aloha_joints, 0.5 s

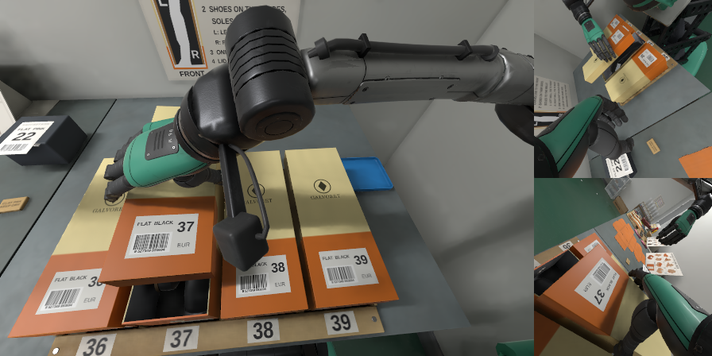R joints 106 31 -82 130 76 -56 11, 344 105 160, 27 10 -96, -2 100 10, 96, tips -2 -12 119, 24 131 109, 3 113 120, -15 112 117, -29 118 91. L joints 68 99 -27 99 121 -105 -76, 368 467 261, 12 28 -95, -8 96 27, 30, tips 15 -24 124, 21 -69 125, 4 -69 125, -12 -70 121, -28 -72 109. Torso joints 174. Base. Head -5 41. Camera 175 -6 408, 60 -6 -80, -8 -100 2
[1.182, 1.731, -0.478, 1.731, 2.113, -1.830, -1.327, 0.31, 0.015, -0.024, 0.124, 0.021, -0.069, 0.125, 0.004, -0.069, 0.125, -0.012, -0.070, 0.121, -0.028, -0.072, 0.109, 1.841, 0.535, -1.426, 2.274, 1.320, -0.983, 0.183, 1.00, -0.002, -0.012, 0.119, 0.024, 0.131, 0.109, 0.003, 0.113, 0.120, -0.015, 0.112, 0.117, -0.029, 0.118, 0.091, 0.174, 0.000, 0.000, 0.000, -0.080, 0.711]

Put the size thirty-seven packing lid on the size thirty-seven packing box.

[1.184, 1.734, -0.478, 1.732, 2.116, -1.829, -1.327, 0.32, 0.015, -0.024, 0.124, 0.021, -0.069, 0.125, 0.004, -0.069, 0.125, -0.012, -0.070, 0.121, -0.028, -0.072, 0.109, 1.846, 0.532, -1.431, 2.275, 1.316, -0.975, 0.191, 1.00, -0.003, 0.006, 0.124, 0.025, 0.131, 0.109, 0.004, 0.102, 0.122, -0.015, 0.102, 0.119, -0.028, 0.119, 0.091, 0.174, -0.001, 0.000, 0.000, -0.079, 0.710]
